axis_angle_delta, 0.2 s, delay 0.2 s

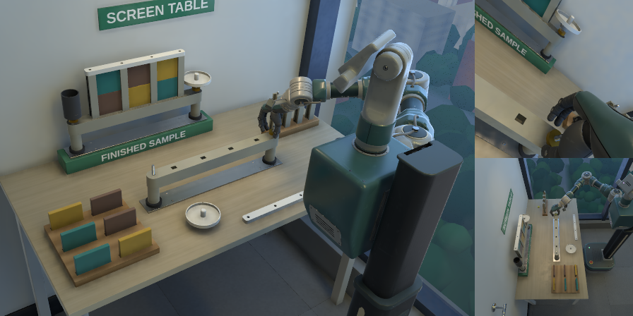R 594 -179 131, -1 0 -100, 100 2 -1, 36, tips 12 19 125, 24 70 125, 6 70 125, -10 40 66, -21 39 59. Base. Camera -535 796 1073, 65 -49 -58, -56 -83 7

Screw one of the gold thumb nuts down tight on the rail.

position: -2.0 -3.4 0.1; rotation: -0.16 -0.90 -0.40 0.3; gripper: 3.3; thumb: 0.4 0.4 0.0; index: 0.0 0.1 0.0; middle: 0.0 0.1 0.0; ring: 0.0 0.0 0.0; little: 0.0 0.0 0.0
base: 0.0 0.1 0.3
